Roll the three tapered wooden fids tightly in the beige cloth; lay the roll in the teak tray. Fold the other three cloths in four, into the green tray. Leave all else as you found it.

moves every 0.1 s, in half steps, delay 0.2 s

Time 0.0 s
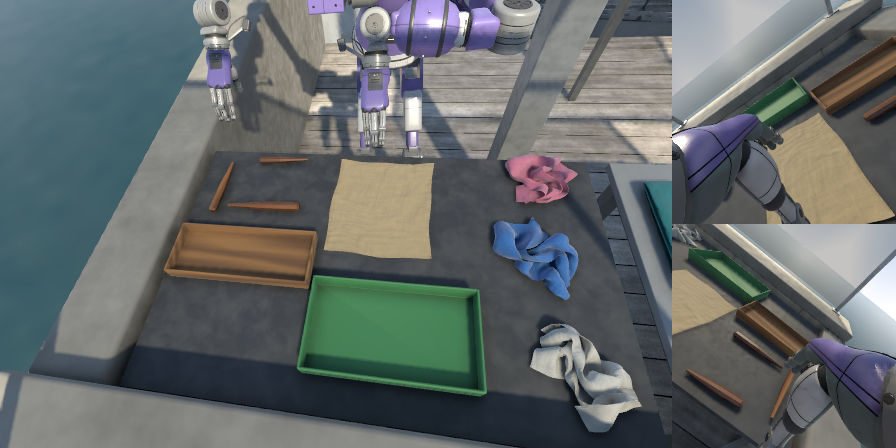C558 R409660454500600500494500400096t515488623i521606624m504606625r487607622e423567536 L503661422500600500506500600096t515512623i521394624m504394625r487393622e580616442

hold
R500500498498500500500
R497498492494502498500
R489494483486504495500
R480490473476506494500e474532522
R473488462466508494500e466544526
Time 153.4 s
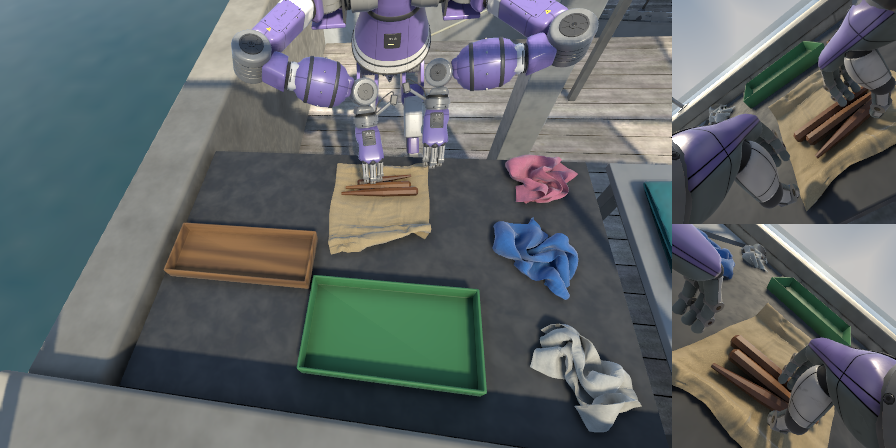C558 R505700417500600500508500400039t515520624i521574626m504574626r487574622e432626452 L543696424500600496508504600034t515477624i521428625m504428625r488428622e618631448

R500500500
R500502502
R500504506498502500500i500499500m500499500r500499500
R497508508t500501500
R497510510498502500500t500502500i500498500m500498500
R497510510496502500500t500505499i499497499r500499500
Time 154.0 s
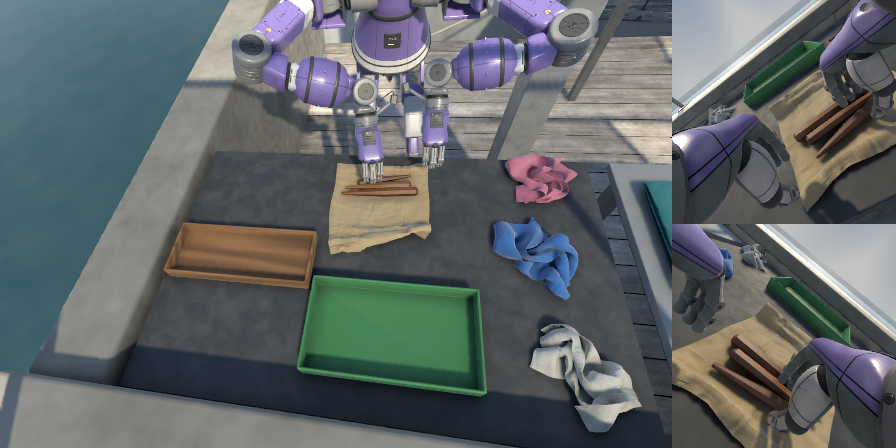C558 R505700417500600499507499400039t515520624i521574626m504574626r487574622e432626452 L543696424500600496508504600034t515478624i521429625m504428625r488428622e618631447

R499510508494502500500t500501500i500498500m500498500r500499500
R499512508494500500500t500503500i500497500
R499512508494500500500t500506499i500495499m500497499r500499500
R499512508494500500500t500501500i500499500m500499500
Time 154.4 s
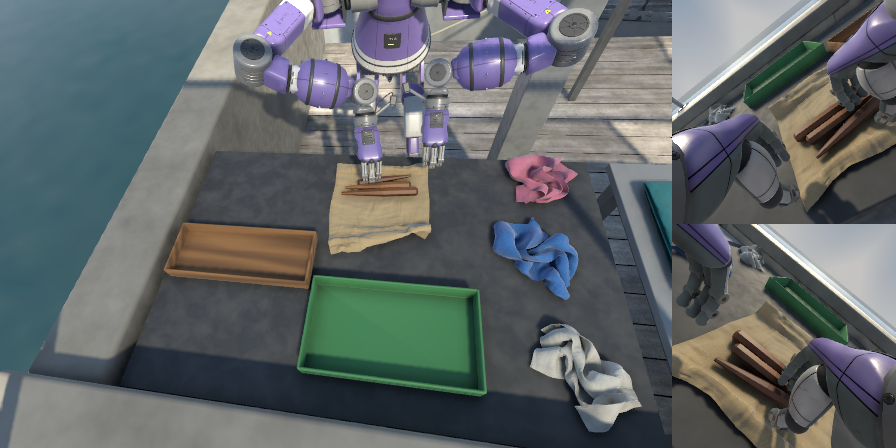C558 R505702419500600496506496400034t515523624i521571625m504572625r487573622e432629452 L542696424500600496508504600034t515478624i521429625m504428625r488428622e618631447

R500512506494500500500m500499500r500498500
R500514506498500500500e502504498
R500518506504500500500m500501500r500498500 Le500494498
R500518506508500501500t500504500i500497500m500499501
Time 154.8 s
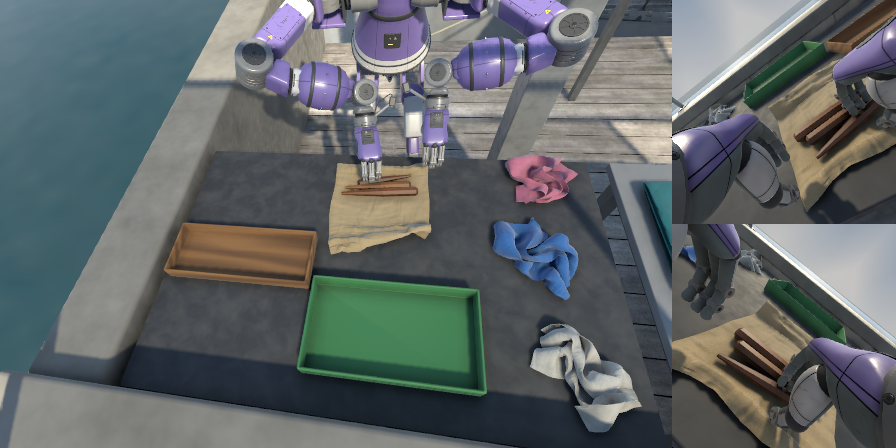C558 R505704420500600491506491401030t515524624i521570625m504570625r487571622e432632452 L542696424500600496508504600034t515478624i521429625m504428625r488428622e618631447

R498520506510500501500t501510498i500494499m500498501
Rt501518496i499489498m500495501
Rt501514496i499491498r500495500
Rt499491502i500502500m500501502r500500499
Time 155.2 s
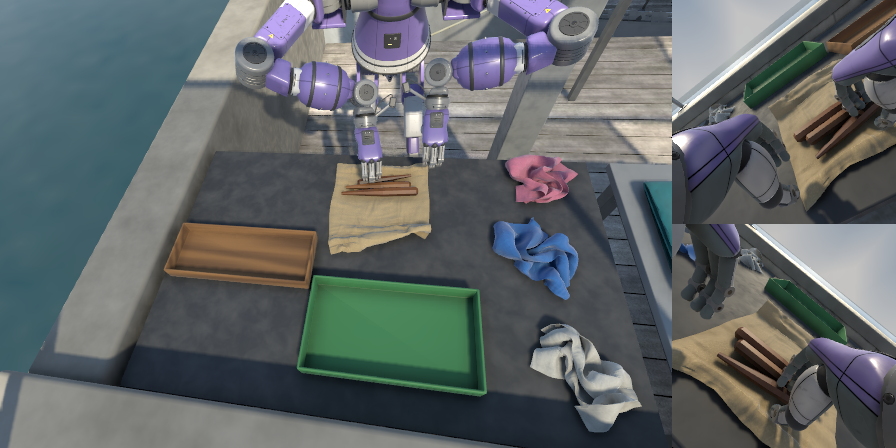C558 R505704420500600493506493400023t516530623i521568625m504569623r487570622e432631452 L542696424500600496508504600034t515478624i521429625m504428625r488428622e618630447

Ri500504500m500504503r500501500
R497520510i500505501
Ri500503501m500503504
Rm500503504
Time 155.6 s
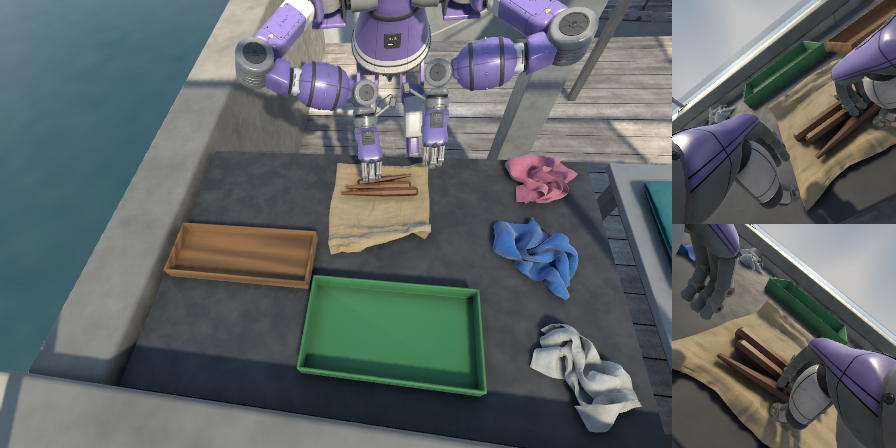C558 R505704420500600493506493400026t515527624i521569625m504567623r487569621e432631452 L543696424500600496508504600034t515478624i521429625m504428625r488428622e618630447

hold
R497520508502500500500i500499500m500504505
R497522508496500500500t500501500i500498500m500503504
R495522508492500499500t500504499i500497499m500504502
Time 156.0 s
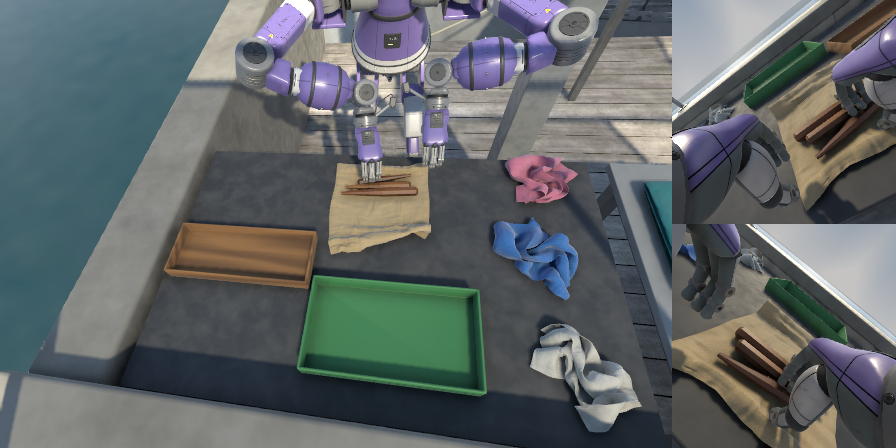C558 R505704420500600492506492400030t515524624i521571626m504568623r487570622e432631452 L543696424500600496508504600034t515478624i521429625m504428625r488428622e618630447

R496524506490500499500t501508499i500495499m500502502r500499500
R496524504488500499500i500495499r500495500
R496522506486500499500
R498522504486500499500
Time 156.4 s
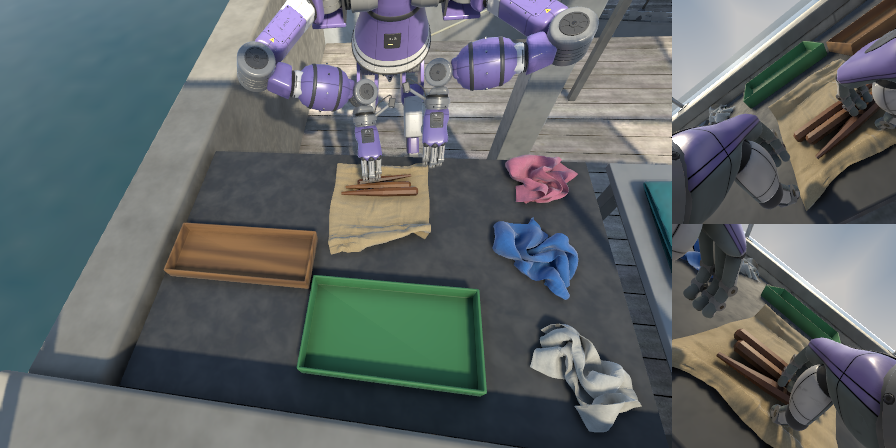C558 R505705420501599484506484402026t515527624i521569625m504568622r487570622e432634453 L543696424500600496508504600034t515478624i521429625m504428625r488428622e618630447

R498522504486500499500t500501500m500502503r500498500
R498522502486500499500t500502499i500496499e504520502
R498522500488500497500t500501500m500502503r500499500
R498520500488500499500t500502500
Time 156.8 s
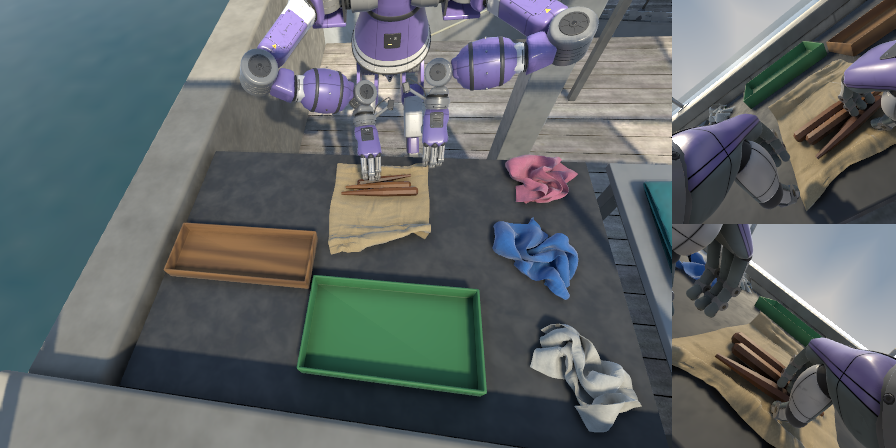C558 R505706420502595468506468405020t516532623i521567625m504567622r487565622e432639454 L543696424500600496508504600034t515478624i521429625m504428625r488428622e618630447

R498520500490500499500t499500500i500497500r500499500
R498520498492500499500t500502499i500496499m500501502r500498500
R498518500494500500500t500501500i500497500
R498518500496500500500t500502500i500496500m500500502
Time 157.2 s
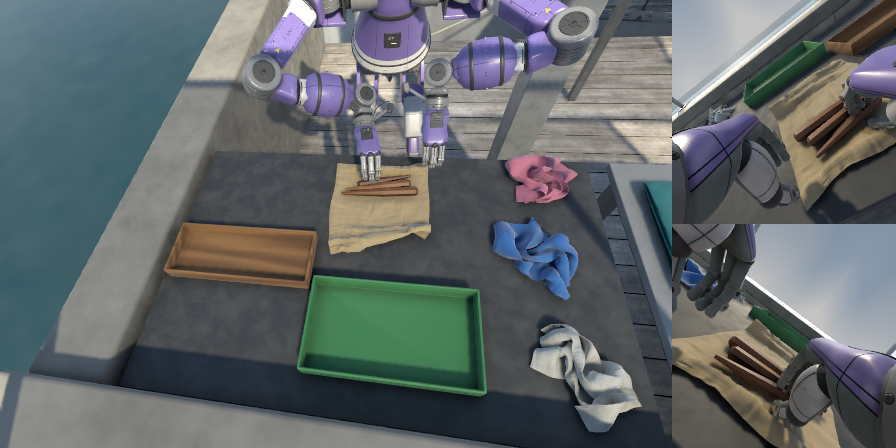C558 R505706419503591458505458410018t516534623i521566625m504567623r487564622e433642454 L543696424500600496508504600034t515478624i521429625m504428625r488428622e618630447

R498518498t500502500i500496500m500500502
Ri500496499m500499502
R498516500504500500500t500502500i500495499r500498500
Rm500499502
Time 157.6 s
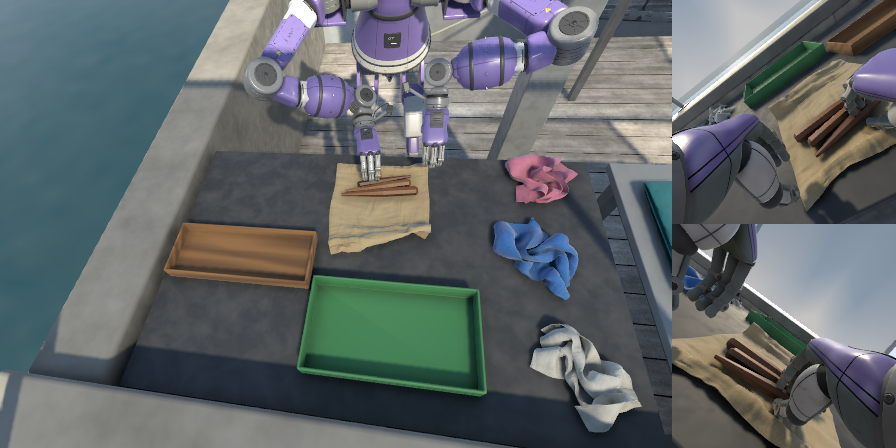C558 R505706419503588453505453412015t516536623i521565625m504566623r487563622e434644455 L542696424500600496508504600034t515478624i521429625m504428625r488428622e618630447

R498518500t500501499
Rt500502499m500499501
R498518500r500498500
Rt500499501m500499502
Rt500500501
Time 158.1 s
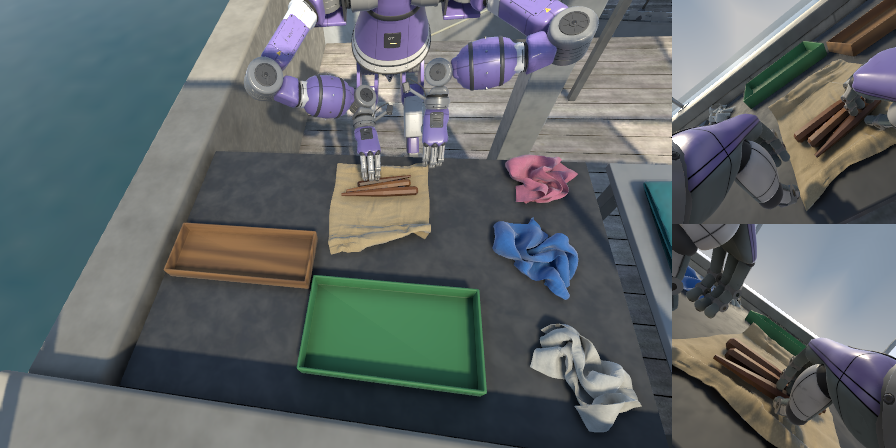C558 R505706419503588453505453412012t516538622i521564625m504566623r487562622e434644455 L543696424500600496508504600034t515478624i521429625m504428625r488428622e618630447

Ri500496499
Rt500502499i500496499m500499501
Ri500495499r500498499
hold
hold
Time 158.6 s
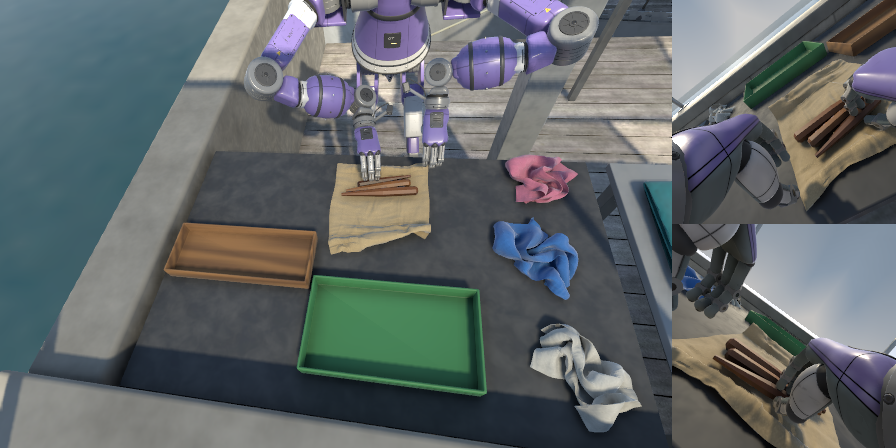C558 R505706419503588453505453412010t516539622i521563625m504565623r487562622e434644455 L543696424500600496508504600034t515478624i521429625m504428625r488428622e618630447

hold
hold
hold
hold
hold
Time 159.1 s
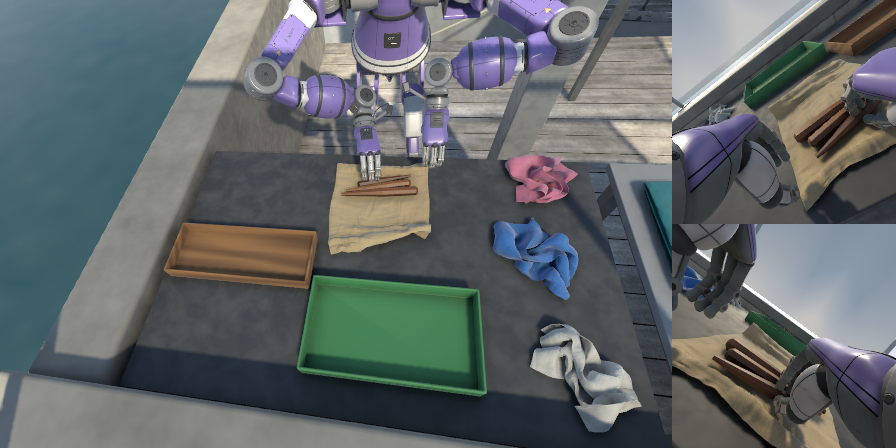C558 R505706419503588453505453412009t516540622i521563625m504565623r487561622e434644455 L543696424500600496508504600034t515478624i521429625m504428625r488428622e618630447

hold
hold
hold
hold
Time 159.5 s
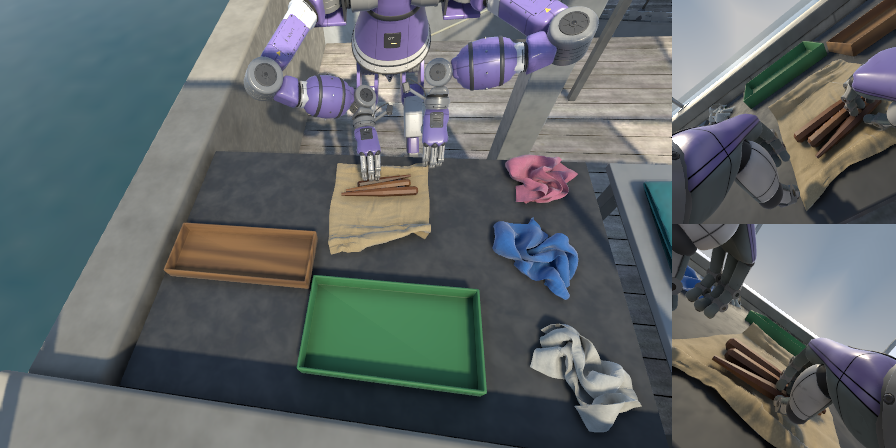C558 R505706419503588453505453412009t516540622i521563625m504565623r487561621e434644455 L543696424500600496508504600034t515478624i521429625m504428625r488428622e618630447

hold
hold
hold
hold
hold
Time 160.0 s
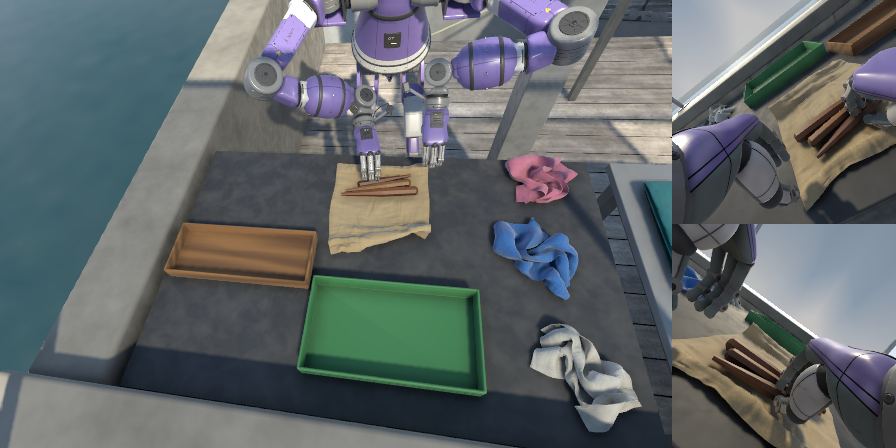C558 R505706419503588453505453412009t516540622i521563625m504565623r487561621e434644455 L543696424500600496508504600034t515478624i521429625m504428625r488428622e618630447

hold
hold
hold
hold
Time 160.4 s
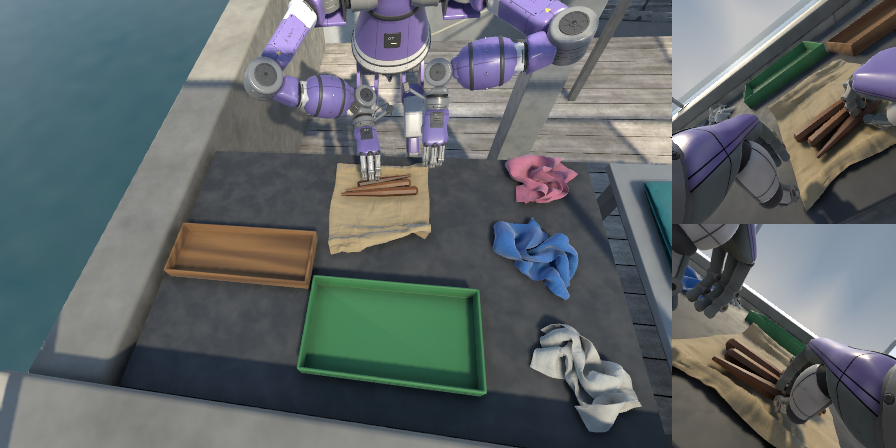C558 R505706419503588453505453412009t516540622i521563625m504565623r487561621e434644455 L543696424500600496508504600034t515478624i521429625m504428625r488428622e618630447

hold
hold
hold
hold
hold
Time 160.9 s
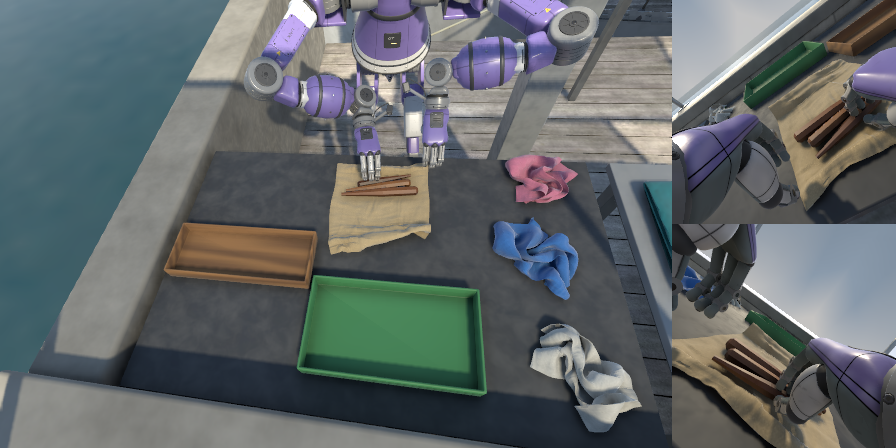C558 R505706419503588453505453412009t516540622i521563625m504565623r487561621e434644455 L543696424500600496508504600034t515478624i521429625m504428625r488428622e618630447

hold
hold
hold
hold
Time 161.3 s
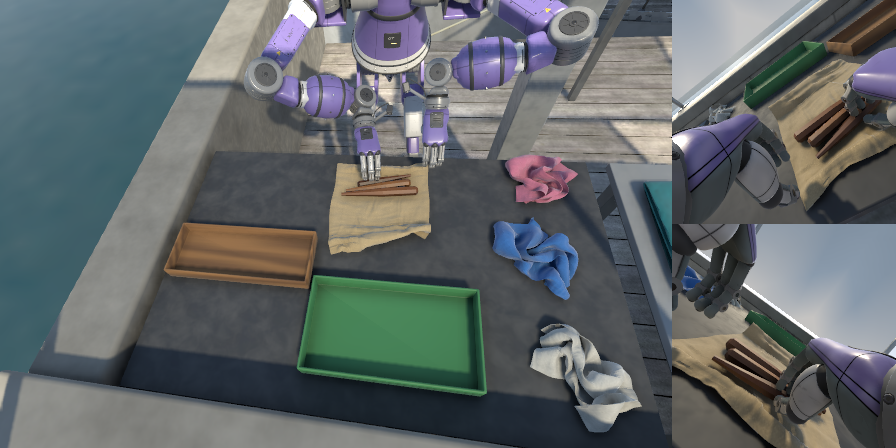C558 R505706419503588453505453412009t516540622i521562625m504565623r487561621e434644455 L543696424500600496508504600034t515478624i521429625m504428625r488428622e618630447

hold
hold
hold
hold
hold
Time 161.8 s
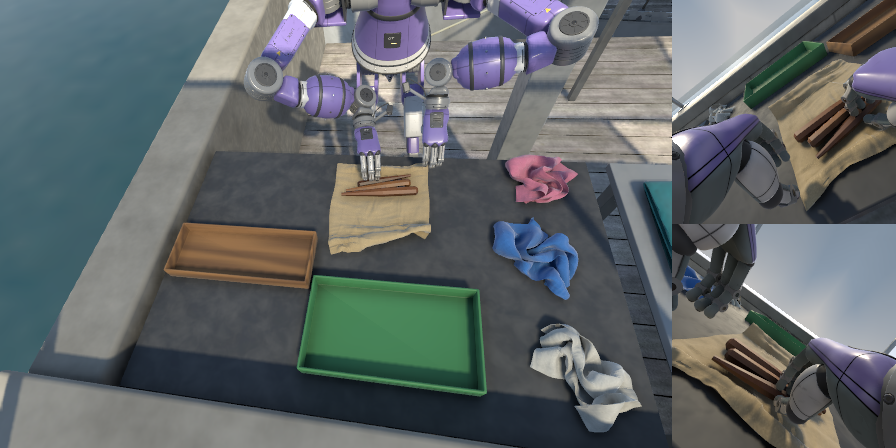C558 R505706419503588453505453412009t516540622i521562625m504565623r487561621e434644455 L543696424500600496508504600034t515478624i521429625m504428625r488428622e618630447

hold
hold
hold
hold
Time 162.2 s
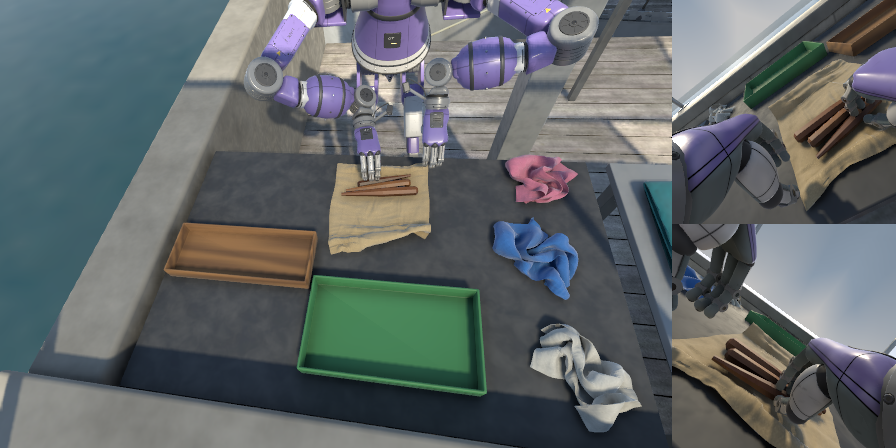C558 R505706419503588453505453412009t516540622i521562625m504564623r487561621e434644455 L543696424500600496508504600034t515478624i521429625m504428625r488428622e618630447

hold
hold
hold
hold
hold
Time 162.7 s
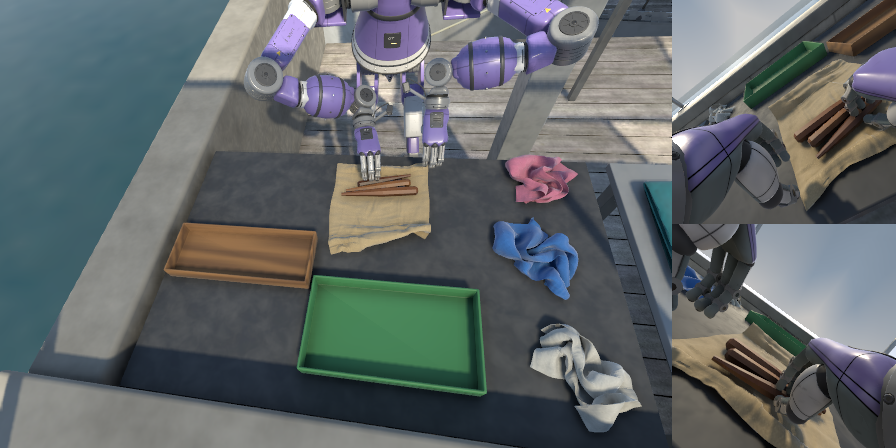C558 R505706419503588453505453412009t516540622i521562625m504564623r487561621e434644455 L543696424500600496508504600034t515478624i521429625m504428625r488428622e618630447

hold
hold
hold
hold
hold
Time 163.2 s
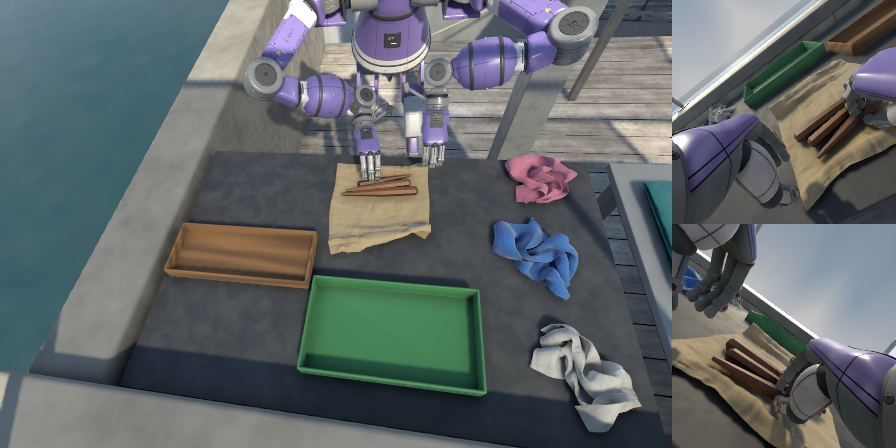C558 R505706419503588453505453412009t516540622i521562625m504565623r487561621e434644455 L543696424500600496508504600034t515478624i521429625m504428625r488428622e618630447

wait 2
R498514502
R498508502
R498500502e500490496
R498492502
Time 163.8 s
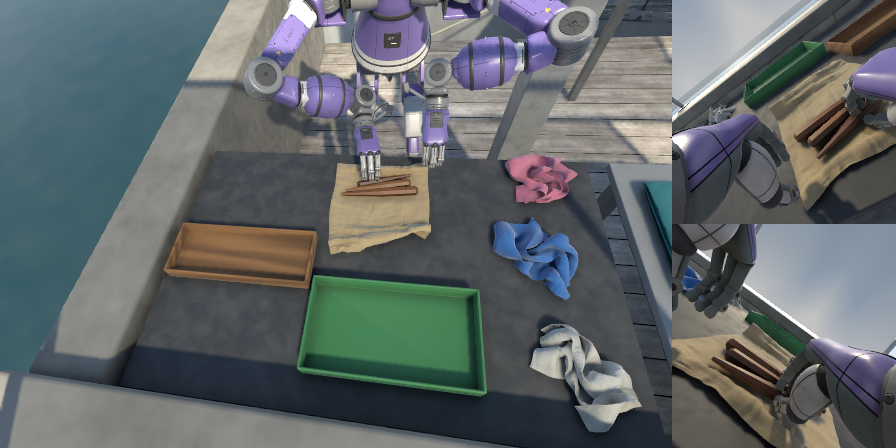C558 R505706419503588453505453412009t516540622i521562625m504565623r487560621e434644455 L543696424500600496508504600034t515478624i521429625m504428625r488428622e618630447

R500484502t500498501i500498499m500500501
R500478498502502500500t500499501i500499500m500499501r500499500
R500478496500504500500t500501500i500499500m500499500
R500482494500504500500t499496502i500502501m500500501r500498500
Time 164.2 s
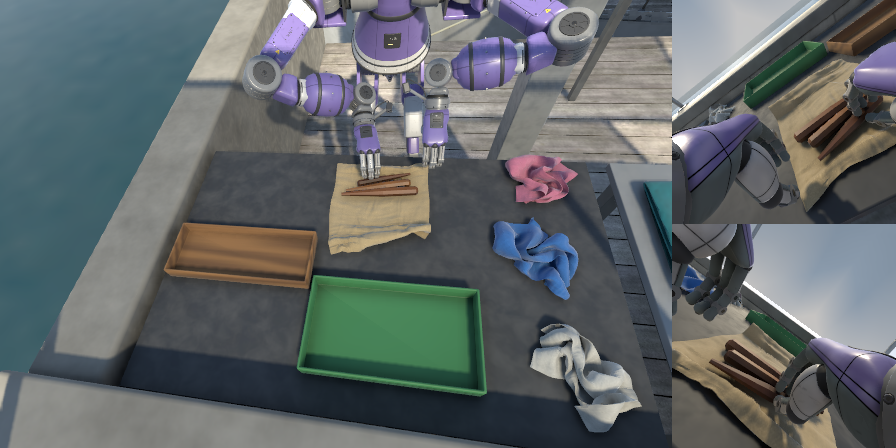C558 R505704419503589455505455411007t516539622i521559624m504564624r487560621e433642454 L542696424500600496508504600034t515478624i521429625m504428625r488428622e618630447

R500486494t499498502i500498501m500496501
R500490496500502500500
R500494498500502500500m500495500
Rt500502499m500499499
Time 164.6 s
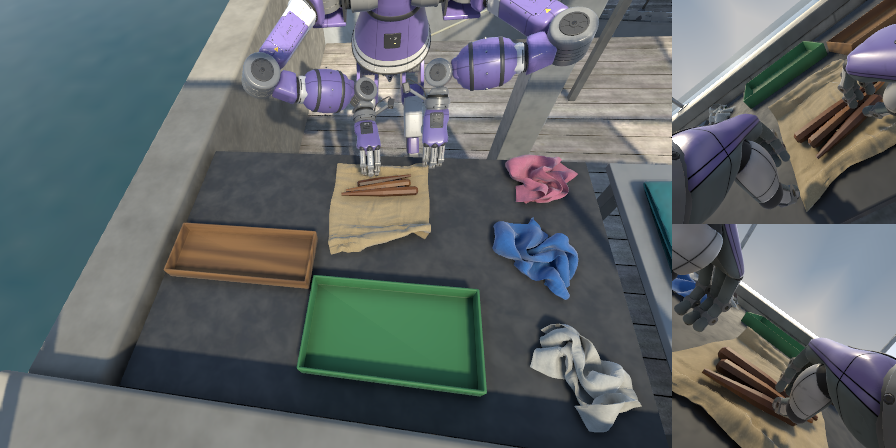C558 R505700419502589455503455411010t515537623i521560625m504564625r487558621e433641454 L543696424500600496508504600034t515478624i521429625m504428625r488428622e618630447

Rt501507498i500496499m500498499
Rt500501500i500499500m500498500
Rt500497501i500501500m500499500r500501500 Lt500501500i500499500r500499500
R498502500502500500500 L496500496
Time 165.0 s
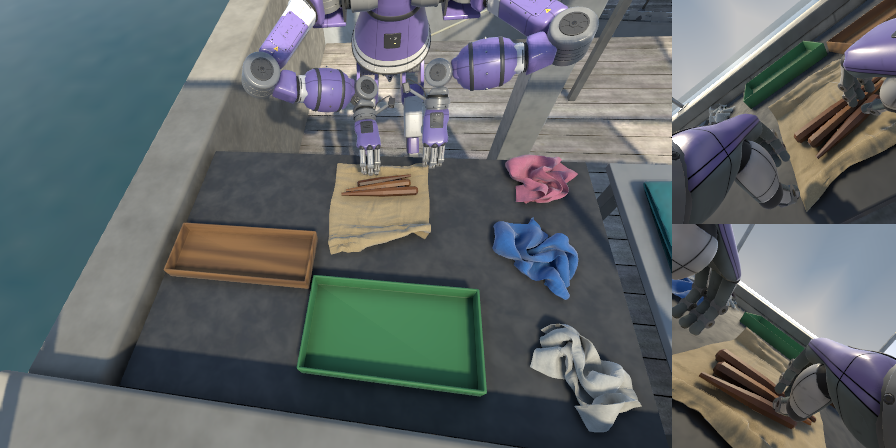C558 R505699418501589455502455411006t515537624i521557625m504559625r487558621e433641454 L543696424500600496508504600034t515478624i521429625m504428625r488428622e618630447

R496500502504500500500i500502500 L494500494500500502500
R494498502504498500500t500496500i500503500m500503500r500503500 L493500491t500502500i500498500m500498500r500498500
R494498502504498498500i500503500 L493500491
R494500502504498498500 L493500491502500502500
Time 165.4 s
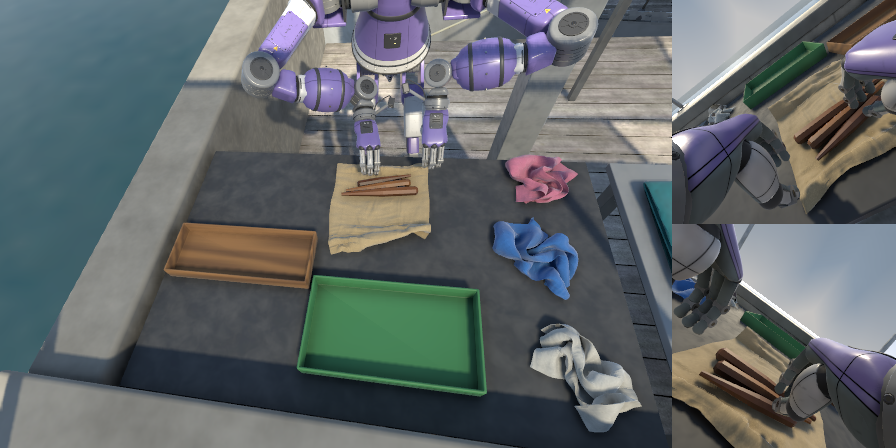C558 R504699418501590456502456410007t515536625i521558625m504558625r487559621e433640454 L542696423499600496508504600035t515479624i521428625m504428625r488427622e618630447

R494500500504498498500 L493500491
R496500500504498500500e494488500 L493500489500498502500
R496500502506498500500t500497500i500503500m500503500r500503500e496486500 L493500491t500502500i500498500m500498500r500499500
R496500502 L493500491
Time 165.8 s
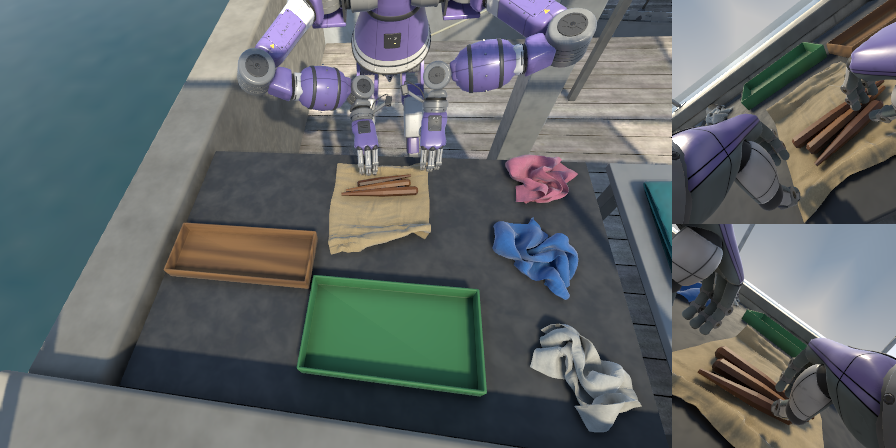C558 R503699419503591459504459409013t515533624i521561625m504561625r487561621e430639455 L540696421498600497508503600039t515480624i521426625m504426625r488426622e617630446

R496498502504498498500 L493500491502500502500t500501500m500499500
R496500502506498498500 L493502491
R496498500 L495500492
R496500500504498500500t500497500i500503500m500502500r500503500 L493500491500498502500t500502500i500499500m500498500r500498500
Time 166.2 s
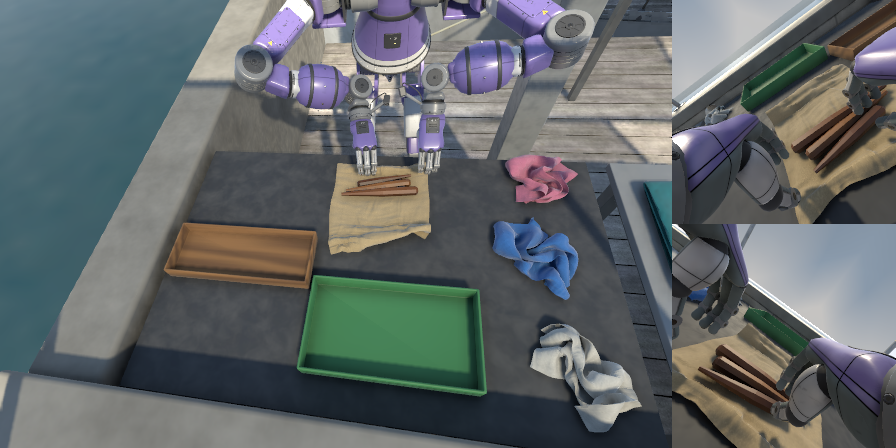C558 R502699419504592462505462408018t515530624i521563625m504564625r487564621e429636456 L539696419497600497507503600042t515482624i521425625m504425625r487425622e615630445

R496500500506498500500 L493500489500498504500
R496500500506498500500t500498500m500502500r500502500 L493500489
R496498500504498498500 L493500491500500502500
R496498500504498498500 L493502491502500502500
